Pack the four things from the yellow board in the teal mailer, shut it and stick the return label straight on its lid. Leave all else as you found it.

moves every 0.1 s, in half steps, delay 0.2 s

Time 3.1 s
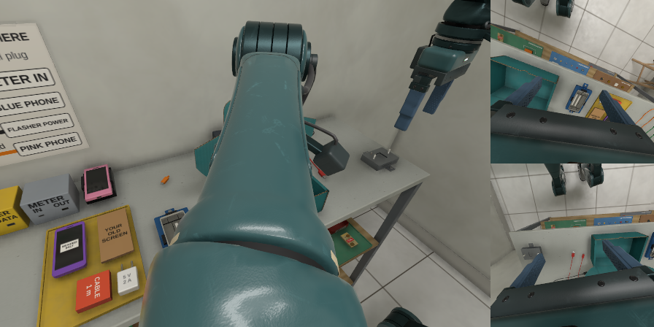C538 R584554360501600500421501439110e657511371 L507572313501600500421500438110e503528239

hold
R501502509491508501500 L496502500500488500500
R500502522478520500500 L489504500500466500500
R501504537463534501500 L481508499500446500500
R500504549450546502500 L475512499500428500500
R500504556443552503500 L472514500500418500500e501498498
R498502559440554504500 L472514500500416500500e503494499
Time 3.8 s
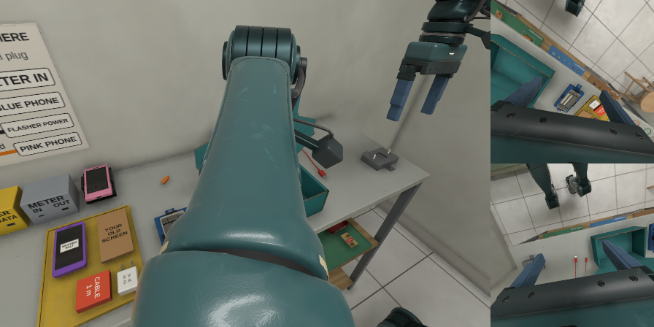C538 R585554366498598480411489457110e659515374 L504573313501600500443500418110e503528238

R496500561440554504500 L472512500500416500500e503494499
R495500562443552503493 L472512500500416500500e500500500
R493500566441554503500 L470512499502416501500e500498500
R493498566441554503486 L470514499502416501500e500498500
R493496568443554503500 L472512500500416500500e501498503
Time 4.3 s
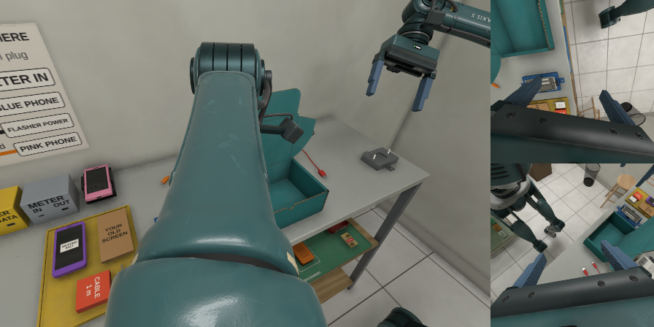C538 R584555383471573438404477517103e664529382 L496577313501600500521500402110e503527238

R493496568443552503490 L473512498500416500500e500498504
R496498561449544504500 L472512500500416500500e501498503
R497498546464534503500 L472512500500416500493e502496505
R497498529478520500500 L471514497500416500500
R498498510491508501500 L471514497500416500490e496510505
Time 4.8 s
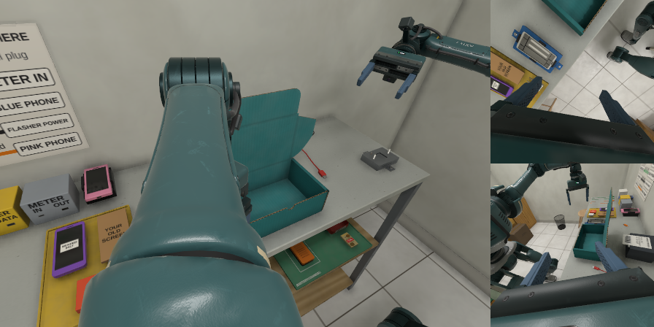C538 R583554400437536431425496566084e670541385 L488580313501600500585499448110e504527239

L470514499500414500500e493516506
L472512500499416502492
L472512500499416502500
L472512500502418501496
L477512499502428501500e494514504
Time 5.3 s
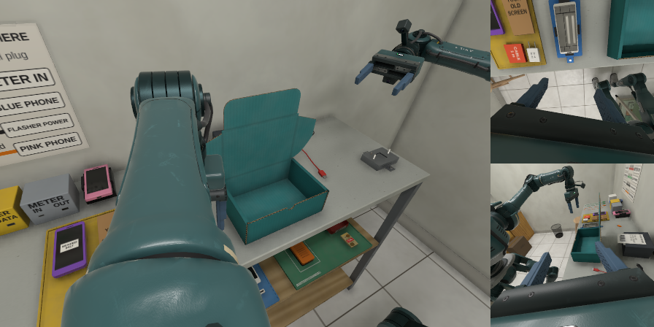C538 R582554402432531433430500571084e672544386 L481583313500600500598500518088e503529241

L482510497500444500500
L487506499500466500500
L496502500500486500500
hold
hold
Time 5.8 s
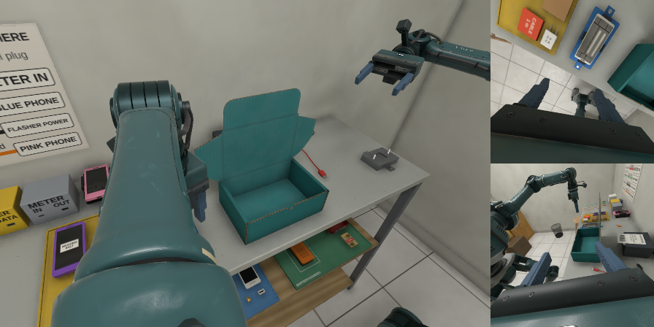C538 R583554402432531433430500571084e672544386 L475586313500600500571500570084e502531242

hold
B501502499
B502506497
B504511494
B506515492
B507518491
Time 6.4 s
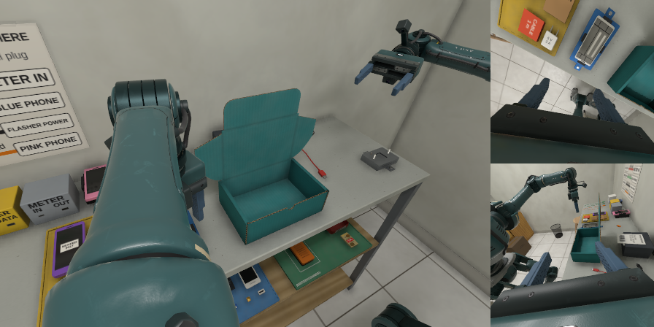C538 R582554402432531433430500571084e671544385 L474586313500600500571500570084e501531243

B508522489
B509525487
B511528485
B512530484
B512532483
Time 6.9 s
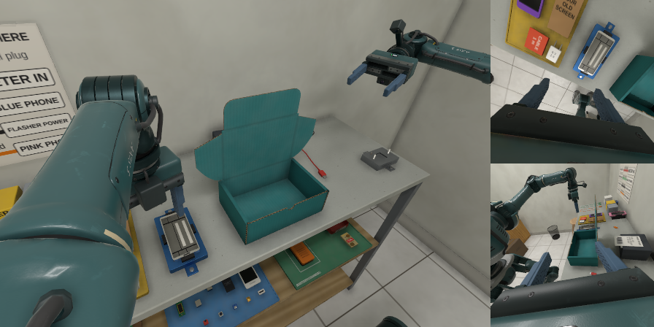C538 R576554400429531436433500574084e665544380 L464586316500600500574500567084e489531244

B513534482
B514536482
B514537481
B514537481
B514537480
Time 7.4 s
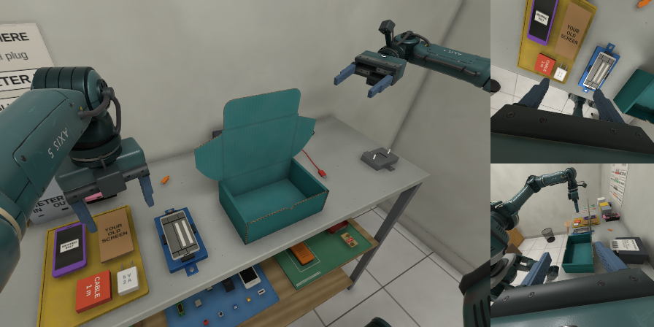C538 R565554398425531441438500579084e654544372 L448586322500600500579500562084e469531248

B514536481
B514535482
B513534482
B513533482
B512531484
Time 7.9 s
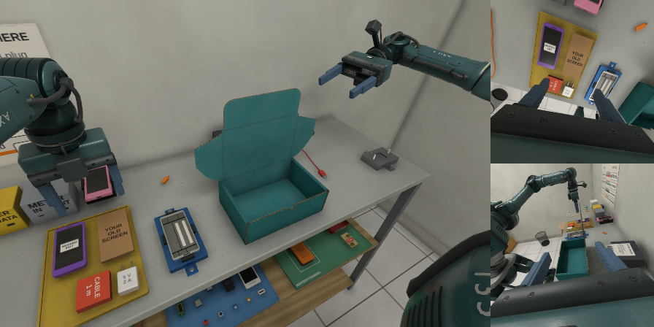C538 R555554397421531447444500583084e641544364 L432586329500600500583500556084e448531254

B511528486
B509525487
R502500501 B508521489
B507518490
B506515492
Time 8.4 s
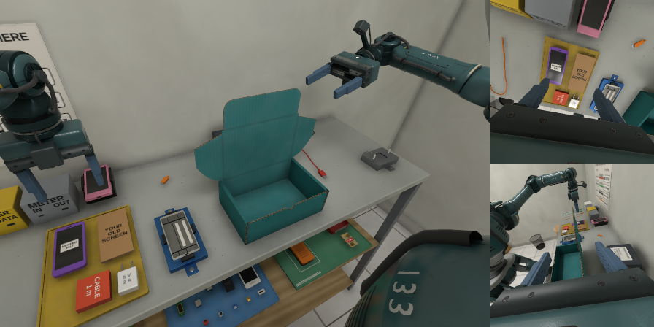C538 R546554396418531452449500586084e630544358 L420586336500600500586500551084e430531260

B504511495
B502506497
hold
hold
hold
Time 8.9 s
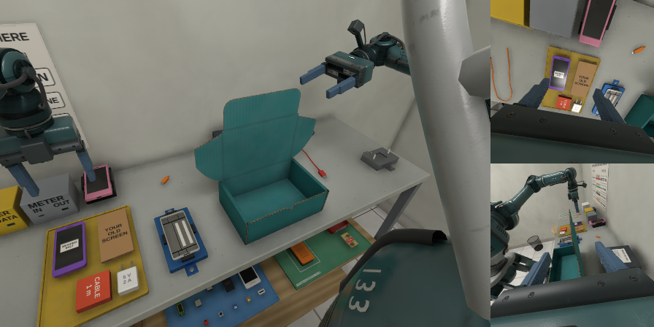C538 R543554396417531453451500587084e625544356 L415586338500600500587500549084e423531263

hold
L512520507
L525540512500500500495
L536558518
L539568520
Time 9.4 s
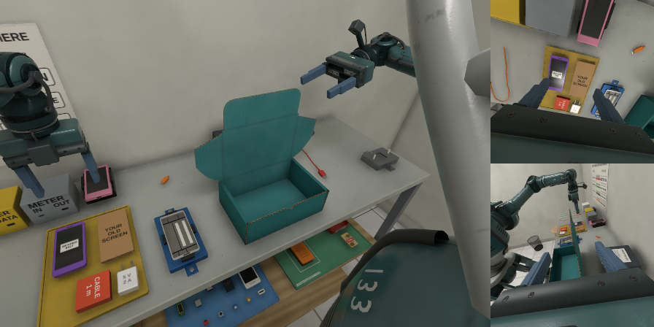C538 R543554396417531453451500587084e625544356 L418589339500600500587500549083e423531264

L536560518
L527544513
L515522506
L504506501500500500497
L500500500500500500497
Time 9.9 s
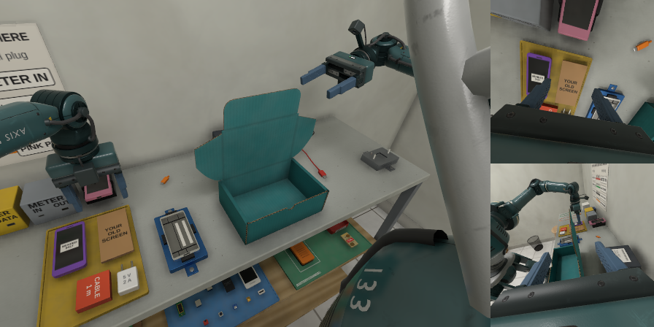C538 R543554396417531453451500587084e625544356 L426604343500600500587500549079e423536269

hold
hold
hold
L507516488
L513536477
L515550472
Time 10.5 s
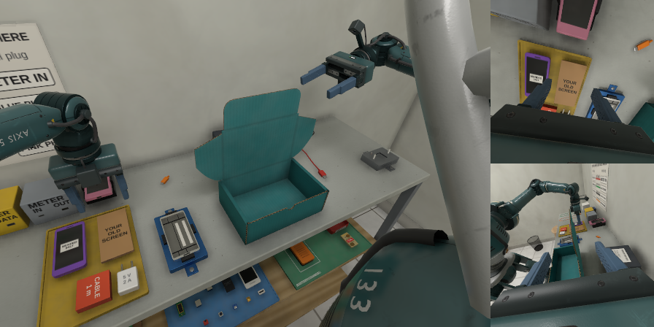C538 R543554396417531453451500587084e625544356 L427604343500600500587500549076e423536269

L514554471e486524480
L511550478e489528485
L507540488
L504538495
L501534496
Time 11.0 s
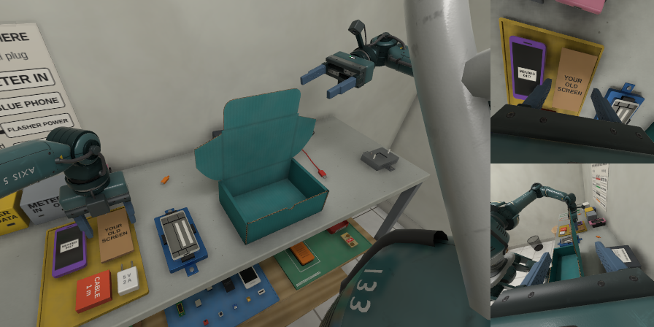C538 R543554396417531453451500587084e625544356 L430617336500600500587500549076e420541265

L498520499
L500506500
hold
L500502500500500500481
hold
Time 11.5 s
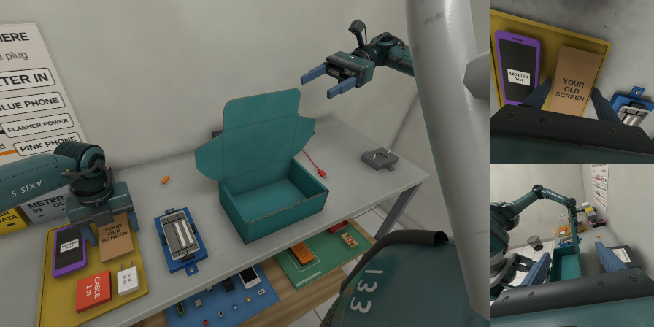C538 R543554396417531453451500587084e625544356 L430623336500600500587500549076e420544265

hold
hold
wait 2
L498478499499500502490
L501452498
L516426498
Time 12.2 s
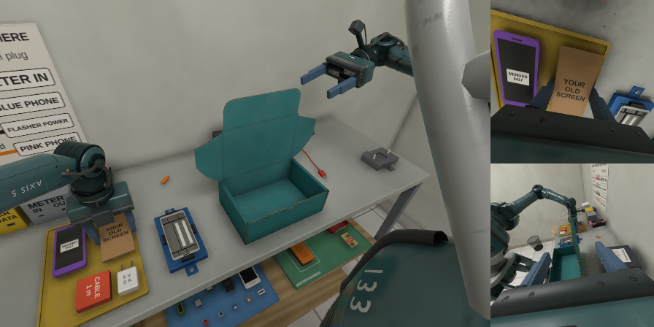C538 R543554396417531453451500587084e625544356 L431623336501600500587499549063e420544265

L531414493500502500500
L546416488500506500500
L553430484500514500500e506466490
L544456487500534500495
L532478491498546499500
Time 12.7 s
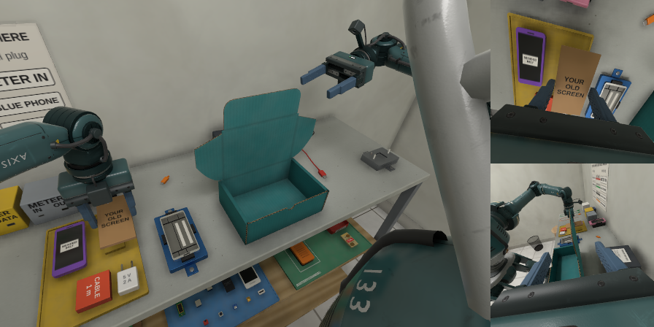C538 R543554396417531453451500587084e625544356 L436604334500600500588500547062e420537261

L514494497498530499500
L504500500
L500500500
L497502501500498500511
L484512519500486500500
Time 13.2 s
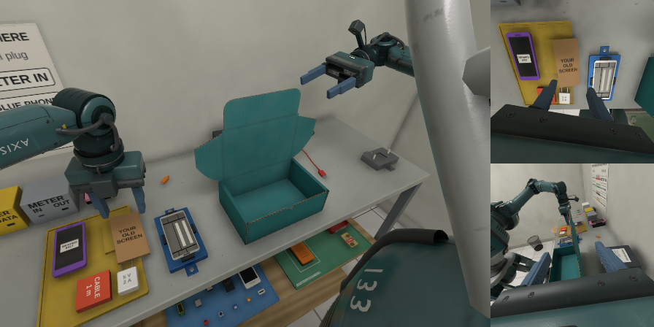C538 R543554396417531453451500587084e625544356 L443597332500600500597500524057e421534260

L468526539500474500512
L461532545500468500500
L464528542501468498500
L477516525500480500500
L492506510
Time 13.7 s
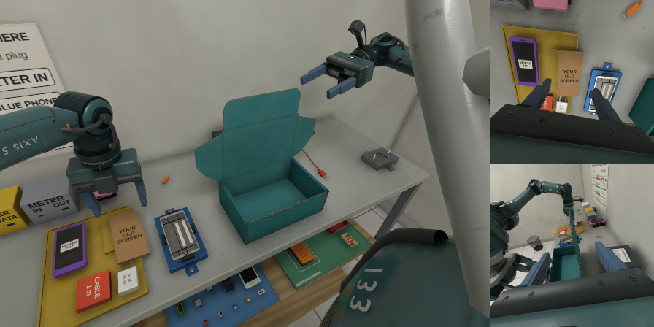C538 R543554396417531453451500587084e625544356 L438602339500600500592500540077e422536266

L499502502502500501500
L500500500
L501502498
L506516491497498507500
L514534482492496514500
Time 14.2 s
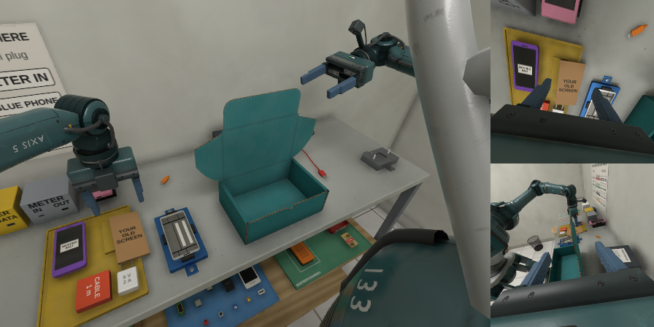C538 R543554396417531453451500587084e625544356 L435604342500600500588500548077e423537268

L518548477489494517500
L516554476488492519500
L510550480493494512500e509500521
L505542487496498505500e503506510
L499536491e499512504
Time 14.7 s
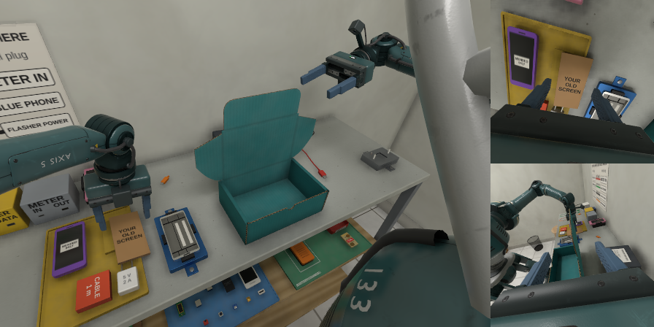C538 R543554396417531453451500587084e625544356 L438614337487599493585515551077e424538272

L498534495
L498520499
L500508500
L498508499500500500479
hold
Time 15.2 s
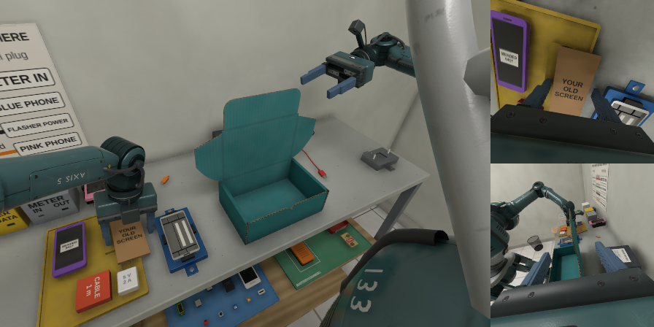C538 R543554396417531453451500587084e625544356 L438623335485599491584517552077e424540274

hold
hold
hold
hold
hold
